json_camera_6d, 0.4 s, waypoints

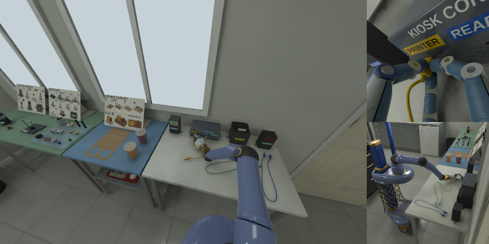R 102 119 1042, -28 -44 85, 38 77 52, 8, tips 0 -9 146, 10 6 143, -10 12 146. Base. Camera 779, 0 -79 -62
{"arm": {"position": [0.102, 0.119, 1.042], "rotation": [0.884, -0.466, 0.047, 0.375, 0.765, 0.523], "gripper": 0.008, "thumb": [0.000, -0.009, 0.146], "index": [0.010, 0.006, 0.143], "middle": [-0.010, 0.012, 0.146]}, "base": [0.000, 0.000, 0.000]}

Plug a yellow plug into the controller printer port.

{"arm": {"position": [0.105, 0.112, 1.052], "rotation": [0.885, -0.463, 0.045, 0.374, 0.766, 0.522], "gripper": 0.000, "thumb": [0.000, 0.005, 0.138], "index": [0.011, 0.006, 0.143], "middle": [0.005, -0.006, 0.135]}, "base": [0.000, 0.000, 0.000]}
